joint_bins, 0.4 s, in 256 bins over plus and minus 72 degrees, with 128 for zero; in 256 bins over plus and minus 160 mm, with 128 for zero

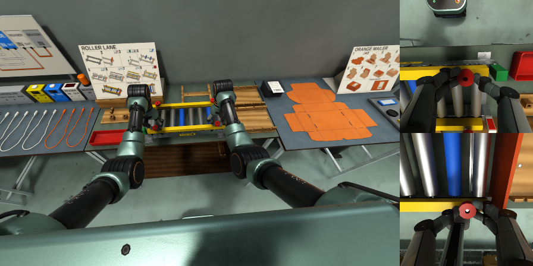R joints 38 -12 62 -9 -101 92, 604 -139 97, 0 0 -100, 5 -100 0, 20, tips 0 -19 144, 12 18 146, -12 19 146. L joints 37 -5 66 -4 -103 -93, 602 197 97, 0 0 -100, 8 100 -1, 20, tips 0 19 144, 12 -17 146, -12 -19 146. Torso joints 891. Base. Camera 125 -6 731, 55 -5 -83, -8 -100 0

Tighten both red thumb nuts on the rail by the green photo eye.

129 128 127 128 128 212 9 128 126 130 128 131 130 128 130 130 129 128 127 128 128 45 12 128 128 128 128 128 128 128 128 128 128 128 128 128
